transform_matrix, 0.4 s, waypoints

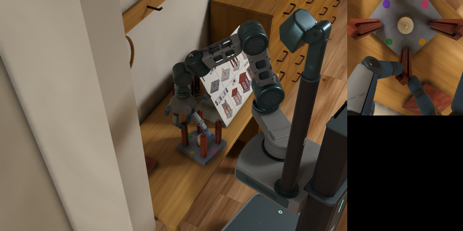R 428 161 958, 0 0 -100, -1 100 0, 15, tips 0 -17 157, 126 0 136, 0 17 157, -97 0 156. Base. Camera -423 1075 2224, 51 -51 -70, -74 -67 -6
matrix: -1.000 -0.012 0.000 0.428 -0.012 1.000 0.003 0.161 0.000 0.003 -1.000 0.958; gripper: 0.015; thumb: 0.000 -0.017 0.157; index: 0.126 0.000 0.136; middle: 0.000 0.017 0.157; ring: -0.097 0.000 0.156
base: 0.000 0.000 0.000

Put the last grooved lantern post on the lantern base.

matrix: -1.000 -0.013 0.000 0.427 -0.013 1.000 0.004 0.161 0.000 0.004 -1.000 0.952; gripper: 0.000; thumb: 0.000 -0.007 0.153; middle: 0.000 0.001 0.148; ring: -0.097 0.000 0.155
